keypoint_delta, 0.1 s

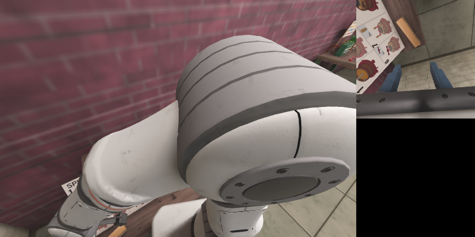R -269 555 51, -26 96 -7, 29 1 -96, 55. Base. Camera 833, 0 69 73, 100 0 0

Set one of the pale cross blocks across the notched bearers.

R465542490517505502534507508 B500500500
